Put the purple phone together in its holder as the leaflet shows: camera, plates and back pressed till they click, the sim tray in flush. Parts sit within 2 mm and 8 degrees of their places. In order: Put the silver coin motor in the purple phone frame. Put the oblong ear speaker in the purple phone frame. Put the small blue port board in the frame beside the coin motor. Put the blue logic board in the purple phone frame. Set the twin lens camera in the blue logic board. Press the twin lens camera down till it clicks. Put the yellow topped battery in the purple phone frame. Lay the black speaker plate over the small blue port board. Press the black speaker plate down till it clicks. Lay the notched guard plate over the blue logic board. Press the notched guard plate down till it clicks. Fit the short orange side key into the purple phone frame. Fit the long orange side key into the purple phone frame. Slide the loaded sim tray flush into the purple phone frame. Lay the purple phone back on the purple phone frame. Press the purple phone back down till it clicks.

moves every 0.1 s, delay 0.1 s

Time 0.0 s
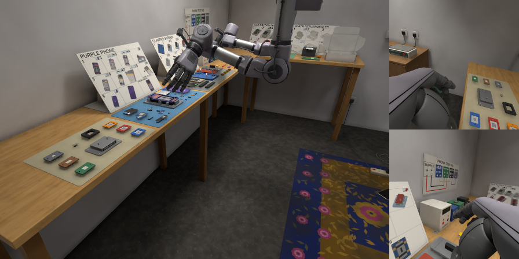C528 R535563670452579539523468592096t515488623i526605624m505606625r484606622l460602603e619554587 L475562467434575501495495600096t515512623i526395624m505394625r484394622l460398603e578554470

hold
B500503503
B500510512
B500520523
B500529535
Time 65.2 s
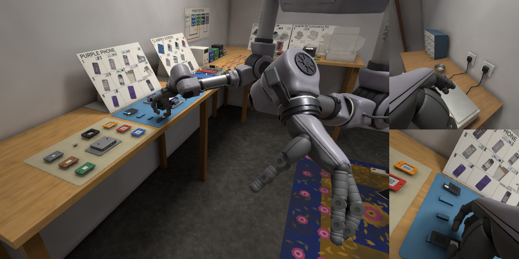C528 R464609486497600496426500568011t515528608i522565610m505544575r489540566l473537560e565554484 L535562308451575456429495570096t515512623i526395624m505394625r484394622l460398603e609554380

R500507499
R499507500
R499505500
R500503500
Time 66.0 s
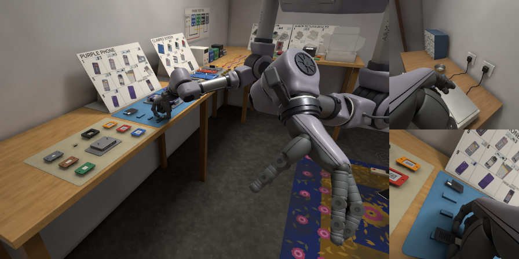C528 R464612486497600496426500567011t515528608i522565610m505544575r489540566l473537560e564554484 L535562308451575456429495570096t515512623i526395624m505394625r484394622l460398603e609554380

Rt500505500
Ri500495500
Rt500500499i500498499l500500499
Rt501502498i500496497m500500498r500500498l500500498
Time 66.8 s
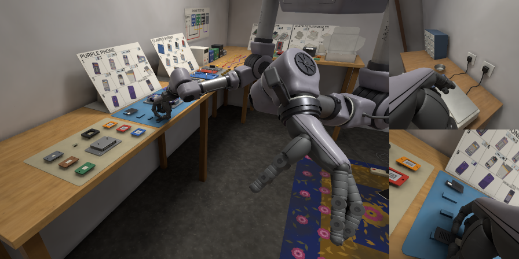C528 R464612486497600496426500567007t515530608i522561609m505544572r489540563l473537557e564554484 L535562308451575456429495570096t515512623i526395624m505394625r484394622l460398603e609554380

Rm500500497r500500497l500500498
Rm500500497r500500497l500500498
hold
Rm500500497r500501497l500501498
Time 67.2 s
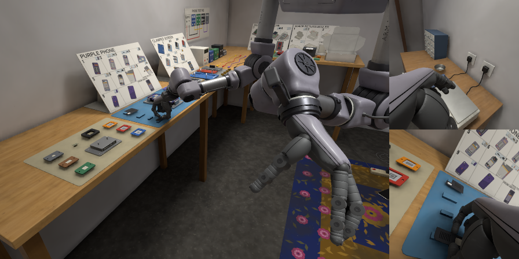C528 R464612486497600496426500567007t515530608i522561609m505544567r489540559l473537554e564554484 L535562308451575456429495570096t515512623i526395624m505394625r484394622l460398603e609554380

R500499500
R501496500m500500497r500501498l500501498
R501490501
R501484503m500501498r500501499l500501499
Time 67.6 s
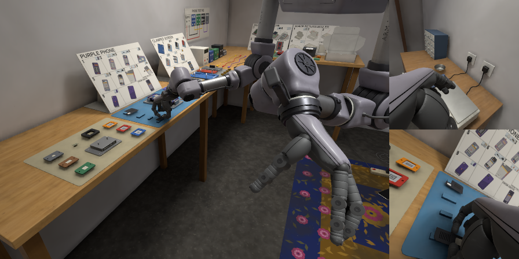C528 R464611486497600496426500567007t515531608i522561609m505544565r488541557l473538552e564554484 L535562308451575456429495570096t515512623i526395624m505394625r484394622l460398603e609554380

R502479512500499500500
R505477524
R507484537500498500500r500501499l500501499
R509492545500498500500
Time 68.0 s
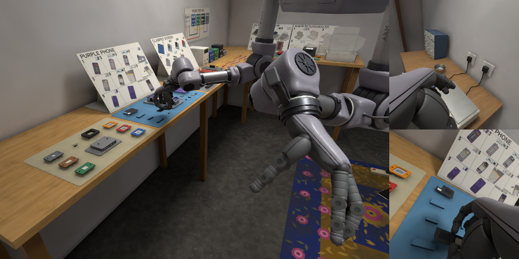C528 R465602493496600496425500566007t515531608i522561609m505545563r488542556l472539551e566554488 L535562308451575456429495570096t515512623i526395624m505394625r484394622l460398603e609554380

R510498549500498500500
R510500549500498500500
R509500546500498500500
R509500545500498500500
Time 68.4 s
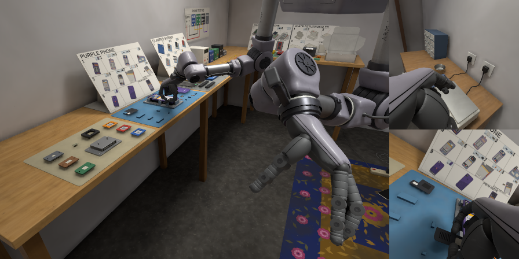C528 R470601513496600496423500564007t515531608i522561609m505545563r488543555l472540550e571552510 L535562308451575456429495570096t515512623i526395624m505394625r484394622l460398603e609554380

R508503538500498500500
R506506530
R504509519
R502509510
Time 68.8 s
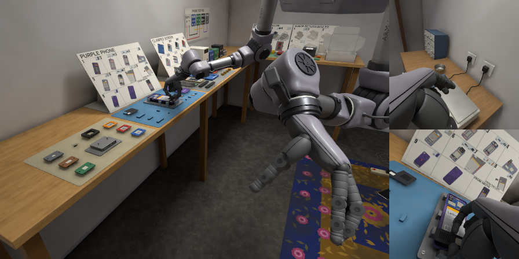C528 R473603528496600496421500562007t515531608i522561609m505545563r488543555l472540550e574544529 L535562308451575456429495570096t515512623i526395624m505394625r484394622l460398603e609554380

R501507504
hold
R500500500
R500499499500499500500
hold
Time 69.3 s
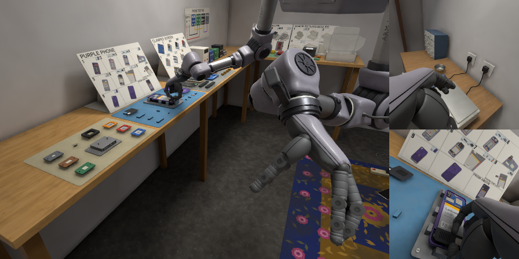C528 R473605530496600496422500562007t515531608i522561609m505545563r488543555l472540550e575544531 L535562308451575456429495570096t515512623i526395624m505394625r484394622l460398603e609554380

hold
R500502499500501500500
R500503499
R500503499500501500500
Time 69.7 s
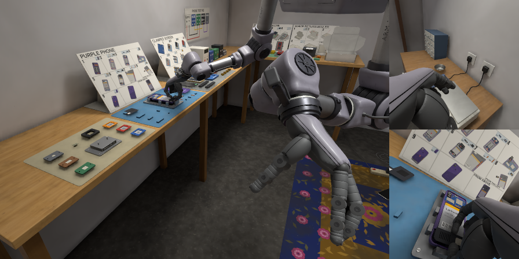C528 R473605530497600496421500562007t515531608i522561609m505545563r488543555l472540550e575544530 L535562308451575456429495570096t515512623i526395624m505394625r484394622l460398603e609554380

R500502500t502506498i500496498
Rt501502499i500498499
Rt500499500i500501500
hold
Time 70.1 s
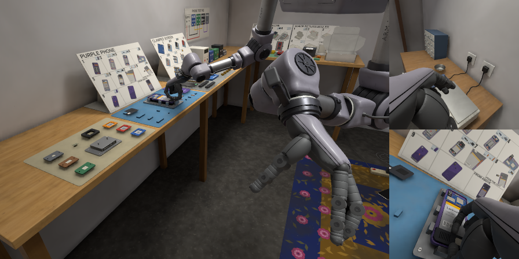C528 R473606529497600496422500562007t515530608i522561609m505545563r488543555l472540550e575544530 L535562308451575456429495570096t515512623i526395624m505394625r484394622l460398603e609554380

Rt500498500i500501500
Rt500499500i500502500m500499502r500499502l500499502
Rm500499506r500498506l500499504
Rm500498507r500498507l500499504
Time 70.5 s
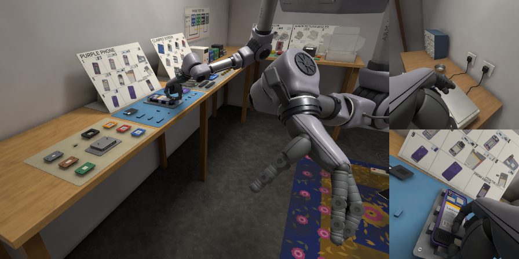C528 R473606529497600496422500562009t515529608i522562609m505544564r488543556l472540551e575544530 L535562308451575456429495570096t515512623i526395624m505394625r484394622l460398603e609554380

Rm500499507r500498507l500499505
Rm500500505r500499505l500499504
R500499500l500499504
R500497500t501502500i500499500m500501502r500500502
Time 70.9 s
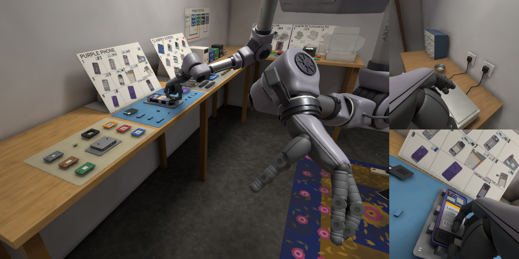C528 R473606529497600496422500562009t515529608i522563609m505543572r489540564l473538557e575544530 L535562308451575456429495570096t515512623i526395624m505394625r484394622l460398603e609554380

R500496500500500499500t501505500i500496500
R500497500499500498500t500505500l500500501
R499498500499499497500i500496500
R499499501499499497500t500502500i500496500
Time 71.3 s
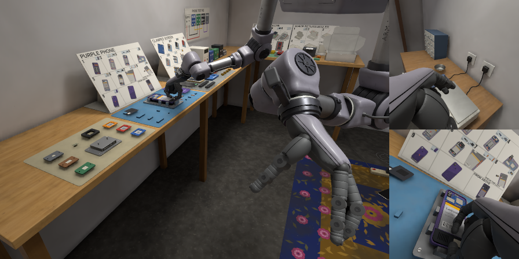C528 R474605529498600495422502562003t516533608i522560609m505544574r489540566l473538559e574544531 L535562308451575456429495570096t515512623i526395624m505394625r484394622l460398603e609554380

R499501501498500497500t500502500i500496500
R500503501498500497500t500503500
R500504501t500499500i500500501
R500504500t501505498i500495498m500500499r500500499l500500499
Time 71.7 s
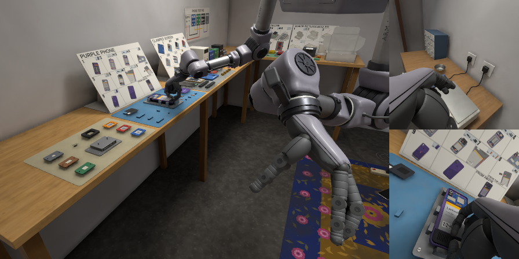C528 R473606530503600493422507562000t515536608i522555609m505544574r489540566l473538560e572543532 L535562308451575456429495570096t515512623i526395624m505394625r484394622l460398603e609554380

R501506499t500501500i500499500m500500501r500500501l500499500
R501507499t500502499i500498499m500500501r500499500l500499500
R502508499t499500501i500503502m500500501r500500501l500500501
R503511499t500499501i500502502
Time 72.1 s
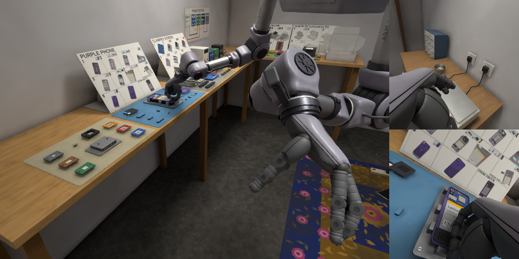C528 R473607530502600493421506562000t516538607i521553608m505544574r489540566l473537559e572544531 L535562308451575456429495570096t515512623i526395624m505394625r484394622l460398603e609554380

R504512499t500503500i500499500m500500498r500501499l500501499
R505514499t501507498i499495499m500500497r500500497l500500497
Rt502511496i499492497m500500497r500500497
R505512498t502511496i499491496m500500497r500500497l500500497
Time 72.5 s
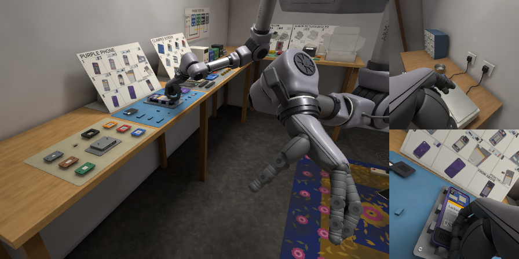C528 R473608530501600493421505561000t516539605i521551605m505544573r489540565l473538559e573544530 L535562308451575456429495570096t515512623i526395624m505394625r484394622l460398603e609554380

R505507498t502510497i500493497m500500497r500500497
R504502499t502509498i500493498m500500497r500500497l500500498
R503497499t501507498i499494498m500500497r500500497l500500498
R502493500t500494503i501507504m500500505r500500505l500500504
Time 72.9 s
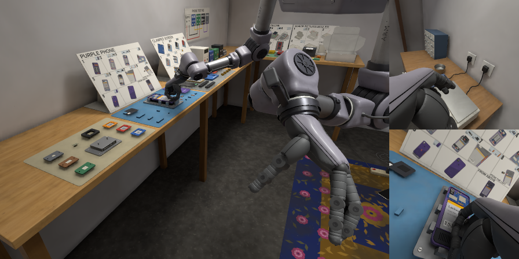C528 R473607530502600493421506561000t516542605i521551606m505544569r489540561l473538556e572544531 L535562308451575456429495570096t515512623i526395624m505394625r484394622l460398603e609554380

R499491500t500491503i501510503
R499492500t500487503i501513502
R500496500t500489501i501510500
hold
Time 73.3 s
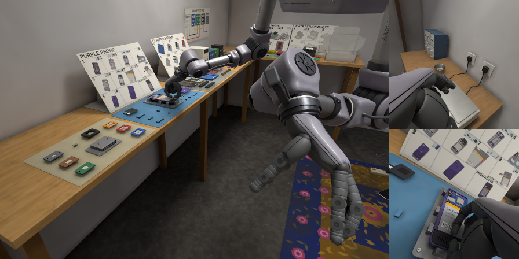C528 R473604529503600492422507562003t516534609i522560610m505544574r489540566l473538559e572543532 L535562308451575456429495570096t515512623i526395624m505394625r484394622l460398603e609554380

hold
hold
R496494498
R491489496501500502500
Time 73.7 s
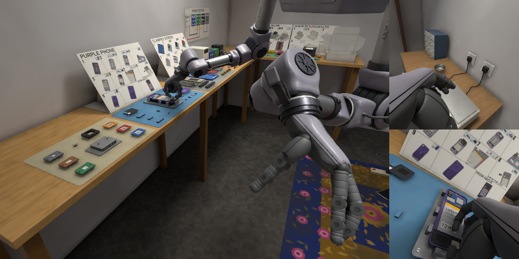C528 R473604529503600492422507562013t516527609i523566609m505544574r489540566l473538559e572543533 L535562308451575456429495570096t515512623i526395624m505394625r484394622l460398603e609554380

R480488490502501507500
R473492485503502511500t500499500i500502500
R469494482504502515500t500495500i501505500
R469496483504502516500t500492500i501508500
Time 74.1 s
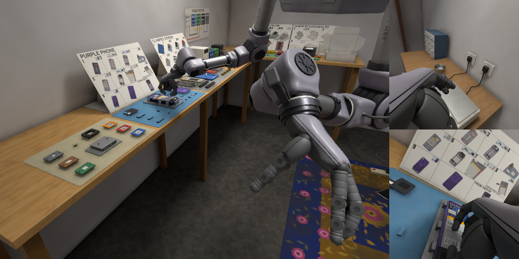C528 R465600526494600495422498563013t515527609i523566609m505544574r489540566l473538560e569546527 L535562308451575456429495570096t515512623i526395624m505394625r484394622l460398603e609554380

R465498481503502513500t500490501i501510501
R459499478501503509500t500492501i501508502
R455500477499503503500
R453501478498503498500
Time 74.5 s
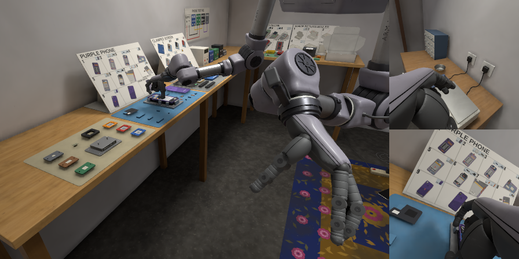C528 R449598518476597500426481565029t515516609i524577610m505544574r489540566l473538560e561551513 L535562308451575455429495570096t515512623i526395624m505394625r484394622l460398603e609554380

R454503480497503491500
R460507482497502486500
R467513485498502487500
R476519488499502490500
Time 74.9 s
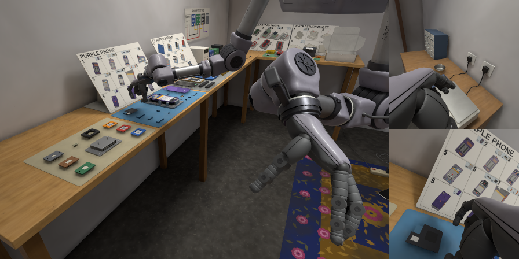C528 R431600510487599497428492568031t515515610i524578611m505544574r489540566l473538560e537547499 L535562308451575456429495570096t515512623i526395624m505394625r484394622l460398603e609554380

R487520493500501494500
R495515498
R500510500
hold
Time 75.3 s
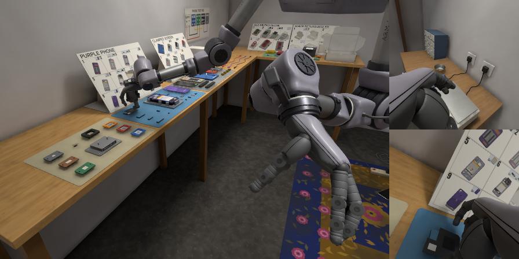C528 R424608506496600496428500570031t515515610i524578611m505544574r489540566l473538560e523541492 L535562308451575456429495570096t515512623i526395624m505394625r484394622l460398603e609554380

hold
hold
R501503500500501500500
R501506499
R500507499500501500500
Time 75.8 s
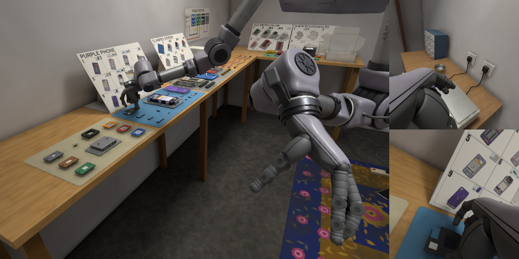C528 R424609506496600496429500570031t515515610i524578611m505544574r489540566l473538560e523541492 L535562308451575456429495570096t515512623i526395624m505394625r484394622l460398603e609554380

R500507500
R500505500
R500503500
hold
